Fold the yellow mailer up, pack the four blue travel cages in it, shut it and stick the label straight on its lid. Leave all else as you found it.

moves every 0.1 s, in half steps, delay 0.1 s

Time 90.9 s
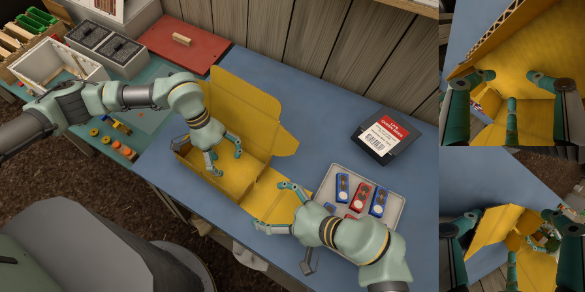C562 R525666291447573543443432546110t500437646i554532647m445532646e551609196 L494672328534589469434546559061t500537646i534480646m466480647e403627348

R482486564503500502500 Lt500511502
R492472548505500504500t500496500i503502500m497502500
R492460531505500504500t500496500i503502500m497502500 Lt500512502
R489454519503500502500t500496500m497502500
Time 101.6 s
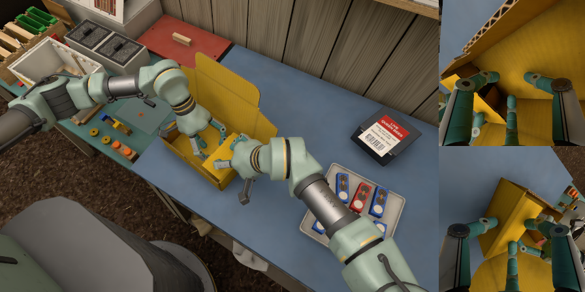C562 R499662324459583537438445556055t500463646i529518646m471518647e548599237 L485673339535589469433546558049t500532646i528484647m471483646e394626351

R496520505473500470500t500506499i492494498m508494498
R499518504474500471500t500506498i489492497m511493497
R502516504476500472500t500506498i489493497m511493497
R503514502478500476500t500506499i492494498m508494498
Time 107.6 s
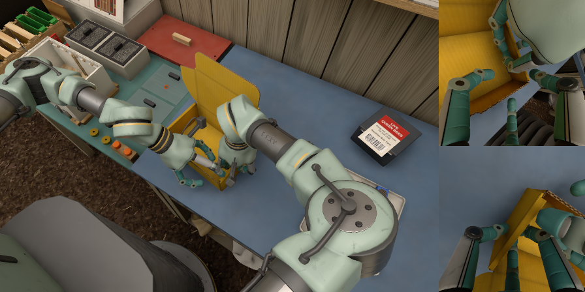C562 R503670324498600502426497567003t500486644i505505642m495505642e533585264 L485662317562577485566438457068t500542647i536479647m464479646e385616357

R500512500 L498502499
R501514498 L500510497
R501520498 L501518498
R501524498 L501520498
R501528498 L499520502
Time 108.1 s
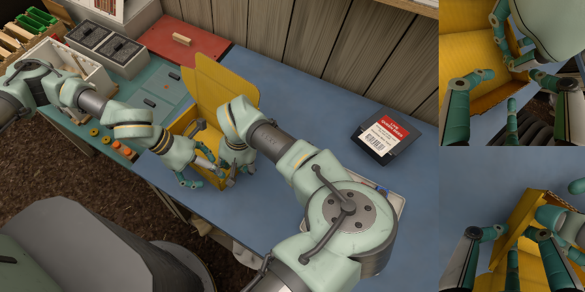C562 R503670324498600503426497567003t500486644i505505642m495505642e533585264 L485664316562577485566438457068t500542647i536479647m464479646e385617356

R501532498m519487485 L499520502
R501536498 L498522503
R501540498 L496526505
R501542498499498502500 L496530505t500497500
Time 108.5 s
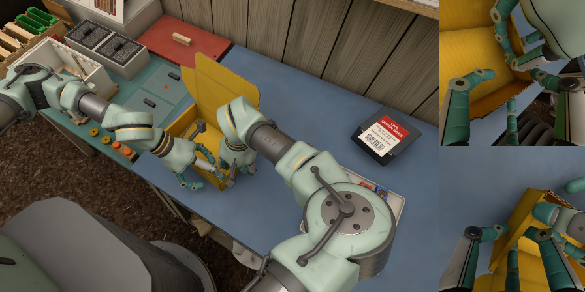C562 R503670324498600503426497567003t500486643i505505642m495505642e533585264 L485667317563576485565437457070t500545647i536479647m464479646e385619356

R500544500 L498532503t500495500
R500542497 L498534503t500492500
R500540497t500518491 L499532502t500490500
L499532502t500488500
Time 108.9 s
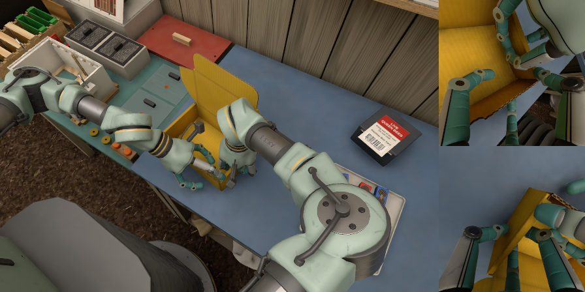C562 R503672324498600503426497567003t500486643i505505642m496506642e533587264 L484669317565574484564436457073t500550646i536479647m464479646e383621355

Lt500485500
Lt500483499
Lt500481499
Lt500479499
Lt500478498
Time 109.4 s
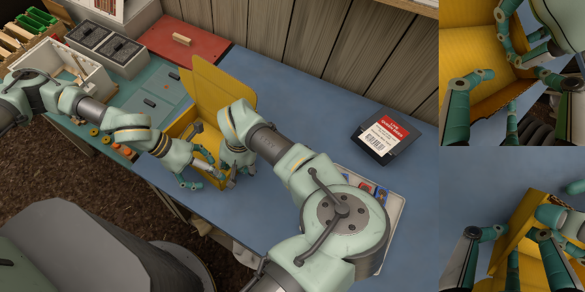C562 R503672324498600503425497567003t500486643i505505642m496506641e533587264 L484669318566573483562434458073t500551647i536479647m464479646e381622355

Lt500477498
Lt500476498
Lt500475497
Lt500474497
Lt500474496
R498528496 L497518500t500473496
R498522496 L497500500t500473495e517476507
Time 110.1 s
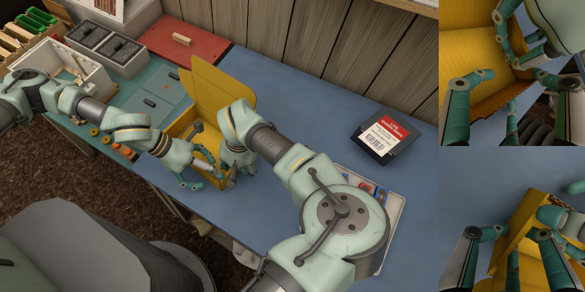C562 R503672324498600503425497567003t500486643i505505642m495506642e533587264 L485669317566573483562434458070t500546647i536479647m464479646e381622355

R498514496 L498480499e519464511
R498506496t500517491i481487485m518487486 L497464500t500475495e518458513
R498504496t500508496i490493494m509493494 L494464501t500480495e512464511
R498504496t500500499i499500500m501500500 Lt500506501
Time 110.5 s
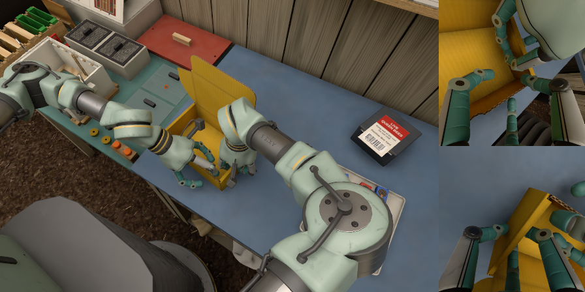C562 R503672324498600502425497566003t500486643i505505642m495506642e533587264 L484665318563576484565437458054t500522643i536479647m464479646e383618356

Rt500499500i501501500m499501500 L498484496502500501500t500519504
Rt500498500i502501500m498501500 Lt500520504
Rt500497500i503501499m497501499 Lt500513502
Rt500490501i511505501m489505501
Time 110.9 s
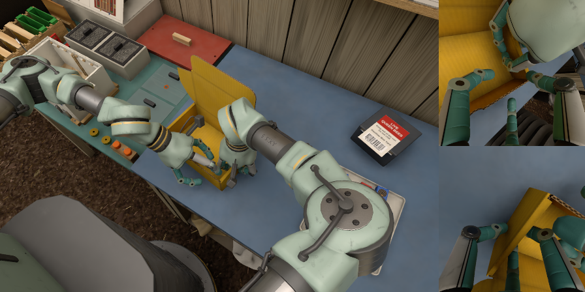C562 R503673324498600502425497566009t500483643i508507643m493507643e533587264 L484663318562577485566438458065t500538647i536479647m464479646e384615357

Rt500487502i514506502m485506503 Lt500502500
Rt500491503i514506504m486506504
Rt500497502
Lt500499500i499501500m501500500
